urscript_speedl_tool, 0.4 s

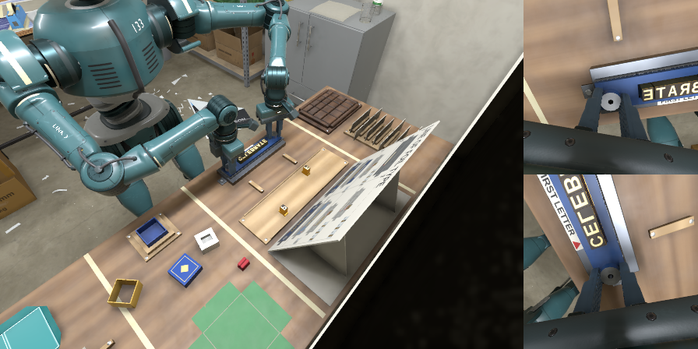R -99 640 576, -1 100 0, 64 1 -77, 25. L 42 640 725, 0 100 0, -92 0 -39, 23. Base. Camera 1534, 0 76 65, 100 0 0

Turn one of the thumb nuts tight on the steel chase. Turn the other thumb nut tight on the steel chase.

speedl(in_tool([0.000, -0.001, 0.000, -0.01, 0.00, 2.10]), a=5) # right
rq_move(255) # right
speedl(in_tool([0.000, 0.000, 0.001, 0.00, 0.00, 2.09]), a=5) # left
rq_move(255) # left
set_base([0.000, 0.000, 0.000])
